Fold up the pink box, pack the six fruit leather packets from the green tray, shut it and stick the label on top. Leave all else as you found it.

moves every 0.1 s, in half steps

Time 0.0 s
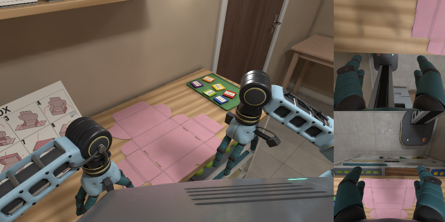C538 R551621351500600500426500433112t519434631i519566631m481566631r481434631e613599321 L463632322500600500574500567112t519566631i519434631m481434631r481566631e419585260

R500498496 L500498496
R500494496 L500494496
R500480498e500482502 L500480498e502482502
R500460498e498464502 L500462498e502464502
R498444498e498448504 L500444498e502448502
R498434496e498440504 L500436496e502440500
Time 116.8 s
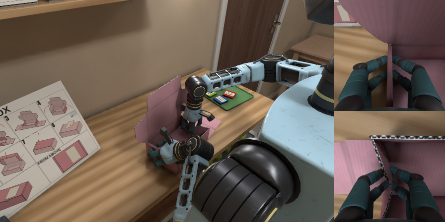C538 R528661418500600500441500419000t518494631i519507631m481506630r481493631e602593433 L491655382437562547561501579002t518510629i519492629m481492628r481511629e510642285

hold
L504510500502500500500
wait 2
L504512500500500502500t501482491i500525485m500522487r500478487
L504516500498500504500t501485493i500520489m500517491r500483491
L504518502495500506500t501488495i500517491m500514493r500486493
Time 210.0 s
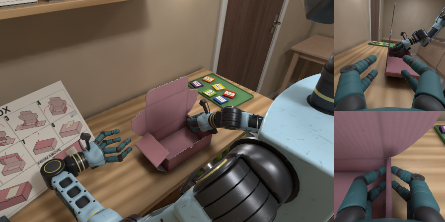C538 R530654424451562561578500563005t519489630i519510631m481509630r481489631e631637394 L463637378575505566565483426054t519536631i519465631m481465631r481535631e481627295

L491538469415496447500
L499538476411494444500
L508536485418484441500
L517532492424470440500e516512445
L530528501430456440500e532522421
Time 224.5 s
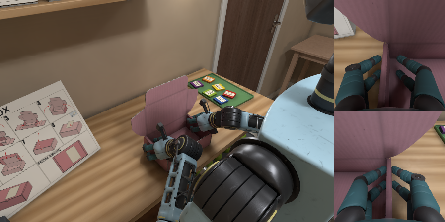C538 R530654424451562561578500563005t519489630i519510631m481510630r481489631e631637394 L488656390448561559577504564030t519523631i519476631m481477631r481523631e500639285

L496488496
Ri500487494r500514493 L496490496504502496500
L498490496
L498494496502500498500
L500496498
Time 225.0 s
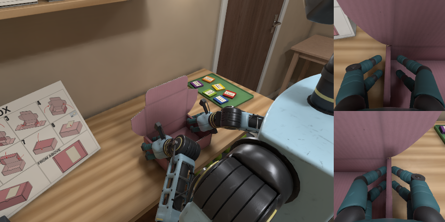C538 R530654424451562561578500563005t519489630i519510631m481510630r481489631e631637394 L487654389450561561578501563030t519523631i519477631m481477631r481523631e500639283

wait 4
L502498496
hold
hold
hold
Rt500505498i500491496m500491496r500511495 L500500498
Rt500502500i500497499m500497499r500504499
Rt500499500i500501500m500501500r500499500
Rt500497500i500503500m500503500r500497500
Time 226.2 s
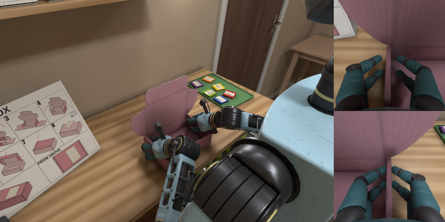C538 R530654424451562561578500563007t519488631i519511631m481511631r481488631e631637394 L487654389450561561578501563030t519523631i519477631m481477631r481523631e500639283

Rt500495500i500505500m500505500r500495500
Rt500488500i500512500m500512500r500489500
Rt500491500i500510500m500510500
Rt500495500r500494500
Rm500503500
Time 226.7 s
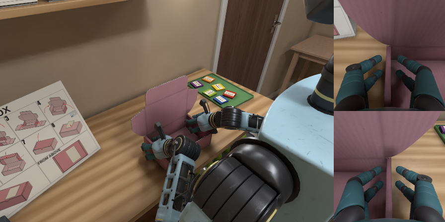C538 R530654424451562561578500563029t519477631i519522631m481522631r481477631e631637394 L487654389450561561578501563030t519523631i519477631m481477631r481523631e500639283

hold
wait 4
R500498496 L502494498500500498500t500506500i500494500m500494500r500506500
L503466494493500493500t500510500i500490500m500490500r500510500e490498519
R500494496t500494500i500506500m500506500r500494500 L505434488485500486500t500505500i500495500m500495500r500505500e486496541
R504466496493500493500t500490500i500510500m500510500r500490500 L504416482478504484500t500510500i500490500m500490500r500510500e480494556
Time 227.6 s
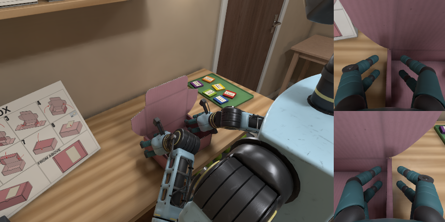C538 R530654424451562561578500563033t519476631i519524631m481524631r481476631e631637393 L488649389451564559577500563044t519530631i519470631m481470631r481530631e499638285

R511434495483500486500t500495500i500505500m500506500r500495500 L503416476472512481500m500492500r500508500e476490556
R519416494478496482500t500490500i500510500m500511500r500489500 L498430464466538478500e461480530
R525416493474486477500m500508500r500492500 L491444451464564478500e445470502
R539430494473460473500 L488456440462584476500
R553442497471434469500 L487462436464592476500t500495500i500505500m500505500r500495500e424450480
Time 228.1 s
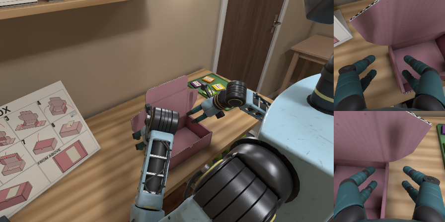C538 R534639423455578544570500572058t519462631i519537631m481537631r481463631e625636399 L487636380483584551595500532059t519538631i519463631m481463631r481537631e490634290

R564454501469414469500 L484466440468596477500i500505500m500505500e405426468
R572462506469406469500t500495500i500506500m500506500r500494500e543442569 L480470444476598479500t500495500i500505500m500505500r500495500e404414458
R579468512471408467500t500493500i500508500m500508500r500492500e554418582 L474472445494598481500t500495500i500505500m500505500r500495500
R584470525476418465500e563394591 L467472446512598481500t500495500i500505500m500505500r500495500
R600474545486434462500e577368587 L465474450524598480500t500494499i500510498m500510498r500490498
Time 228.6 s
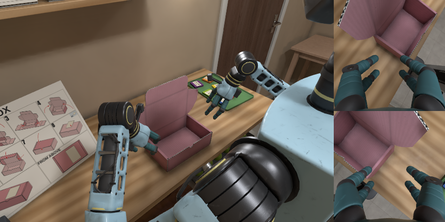C538 R550633424462592501516505599073t519456631i519544631m481544631r481456631e635623413 L483631368526588540593489464042t519529631i519471631m481471631r481529631e475621281

R614476564498448460500e583362567 L464476456530600481500t500498500i500502500m500502500r500498500e481470474
R627480578506456458500e584362545 L466478458532600483500e471460487
R632482586510460459500e572378524 L466478460532600483500r500502501e460442496
R632482586510462459500e562398507 L466478462532598483500i500499500e453432507
R626484582510466461500 L466478464532592483500e456434519
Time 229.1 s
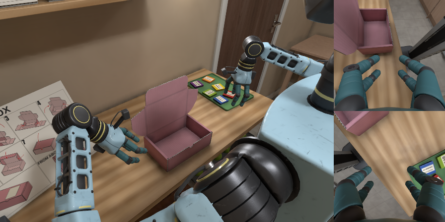C538 R575630440490599498485501599074t519455631i519545631m481545631r481455631e651597422 L477626360561575526544494411039t519528631i519472631m481472631r481528631e469612278

R592488558507476471500 L475484473523566488500e468452519
R553492532506486483500 L486490484
hold
hold
hold
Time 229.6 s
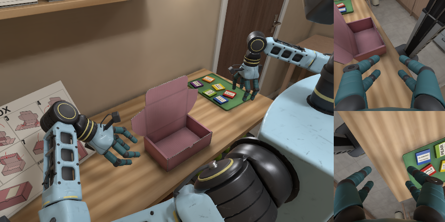C538 R584628446500600500477500597074t519455631i519545631m481545631r481455631e655590422 L474624357569570517524500403039t519528631i519472631m481472631r481528631e465606280

L500500498500500500500
R502500498
hold
B499497503
B497489513
L504498498 B495476527
B493464540
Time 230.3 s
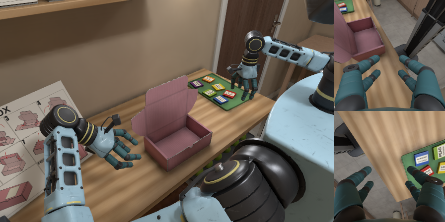C538 R583628448500600501473499596074t519455631i519545631m481545631r481455631e656590427 L476625355569570520527500404039t519528631i519472631m481472631r481528631e471606278

B491454551
B489446559
B488441565
B489440568
B489441567
